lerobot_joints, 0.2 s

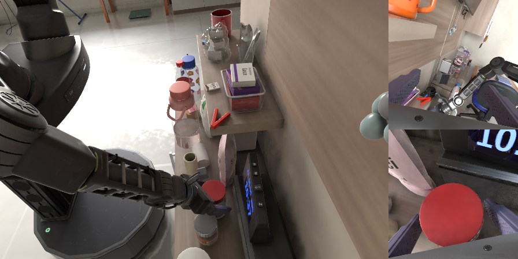R joints 50 74 17 93 -52 -9 147, 545 -259 63, 51 33 -80, 53 -85 0, 104. L joints -83 -51 -86 121 15 53 91, 444 135 619, 22 -97 -12, -97 -23 11, 110. Torso joints 532. Camera 530 -673 766, -3 72 -70, 99 -5 -10
{"right_j1.pos": 49.9, "right_j2.pos": 73.7, "right_j3.pos": 17.2, "right_j4.pos": 92.7, "right_j5.pos": -52.2, "right_j6.pos": -9.1, "right_j7.pos": 147.4, "right_grip.pos": 95, "left_j1.pos": -83.1, "left_j2.pos": -51.0, "left_j3.pos": -86.2, "left_j4.pos": 120.8, "left_j5.pos": 14.7, "left_j6.pos": 52.6, "left_j7.pos": 90.6, "left_grip.pos": 100, "t1.pos": 531.6}

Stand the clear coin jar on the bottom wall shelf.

{"right_j1.pos": 49.4, "right_j2.pos": 74.9, "right_j3.pos": 17.0, "right_j4.pos": 91.3, "right_j5.pos": -51.8, "right_j6.pos": -9.1, "right_j7.pos": 147.2, "right_grip.pos": 84, "left_j1.pos": -83.2, "left_j2.pos": -51.0, "left_j3.pos": -86.3, "left_j4.pos": 120.8, "left_j5.pos": 14.7, "left_j6.pos": 52.7, "left_j7.pos": 90.6, "left_grip.pos": 100, "t1.pos": 531.7}
